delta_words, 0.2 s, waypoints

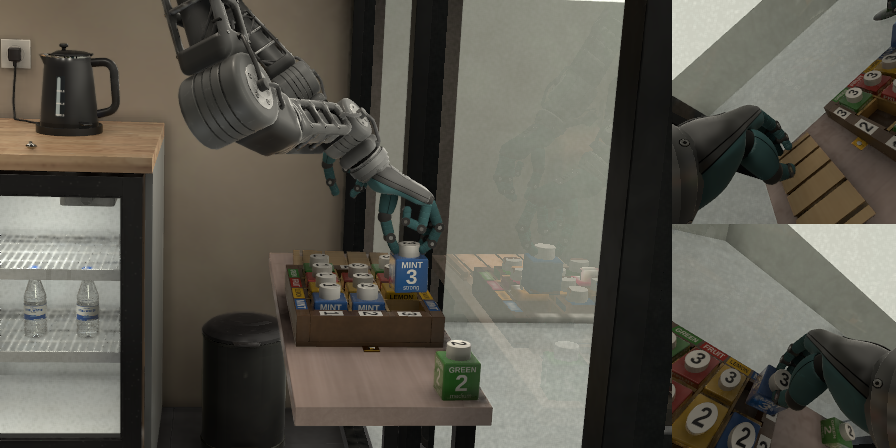R 135 429 1747, 7 100 -1, 99 -7 8, 27, tips 14 25 124, 24 67 125, 7 68 125, -10 43 56. L 35 417 2133, 0 100 0, -100 0 9, 20, tips 15 -29 124, 24 -64 125, 6 -64 125, -10 -40 66. Base. Camera 582, 1 22 97, 100 -4 0

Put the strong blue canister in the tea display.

R down 17 away 5 tipaway 0 close 15t501513497i499493498m500495498r500499501 L near 1 tipaway 0 open 1t500500500i500500500m499500500r500500500 B500500500
